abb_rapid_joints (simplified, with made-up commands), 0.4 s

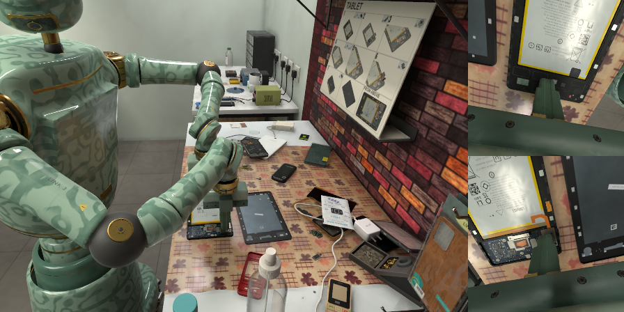R joints 72 15 -69 89 103 -125 5, 511 -47 19, 0 -1 -100, 97 25 0, 0. L joints 99 29 -107 113 104 -88 37, 435 98 18, 1 1 -100, -97 -25 -1, 0. Torso joints 224. Base. Camera 606 -630 553, -11 87 -48, 99 13 1
T_ROB_R: MoveAbsJ [72.0,14.9,-68.8,89.1,102.8,-125.2,5.3], v10, fine, tool0;
T_ROB_R: g_MoveTo 0.0;
T_ROB_L: MoveAbsJ [98.9,29.2,-107.1,113.0,103.9,-88.4,36.9], v10, fine, tool0;
T_ROB_L: g_MoveTo 0.0;
Set_torso [223.6];
Set_base [0.0,0.0,0.0];

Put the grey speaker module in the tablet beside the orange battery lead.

T_ROB_R: MoveAbsJ [77.0,19.9,-64.5,100.8,112.0,-129.1,3.3], v200, fine, tool0;
T_ROB_L: MoveAbsJ [101.7,19.2,-102.3,91.0,115.2,-92.5,25.7], v300, fine, tool0;
T_ROB_L: g_MoveTo 78.2;
Set_torso [222.3];
Set_base [0.1,0.1,0.0];
